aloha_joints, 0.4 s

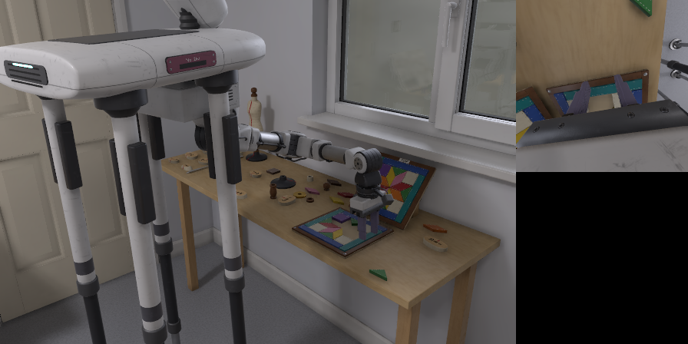R joints -4 71 90 117 109 94 -12, 481 -370 57, -1 -7 -100, -99 16 0, 45. Torso joints 617. Base. Camera -643 -947 741, 69 62 -36, 66 -75 -4
[-0.076, 1.236, 1.579, 2.040, 1.894, 1.646, -0.212, 0.41, 0.617, 0.000, 0.000, 0.000]

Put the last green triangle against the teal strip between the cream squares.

[0.255, 1.241, 1.552, 1.884, 1.885, 1.673, -0.400, 0.41, 0.617, 0.000, 0.000, 0.000]
